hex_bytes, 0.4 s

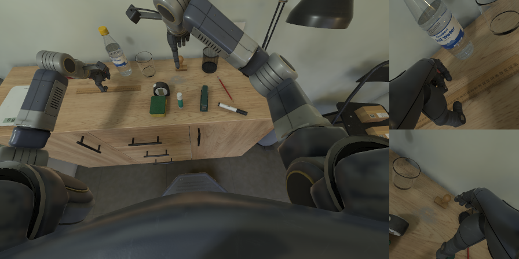R -65 348 478, 0 100 0, -8 0 100, 96, tips 15 -12 123, 21 106 124, 4 106 125, -13 107 122, -28 104 102. L -404 499 472, 0 100 0, 7 0 -100, 28, tips 16 -17 107, 16 -77 107, 6 -43 75, -10 -40 66, -22 -39 60. Camera 534, 0 90 43, 100 0 0

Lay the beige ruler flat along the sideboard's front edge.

8008008008008008000008008008008008008008008008008008008008008008008137F68D6800800800B57800800800800800800800800800800800800800800800
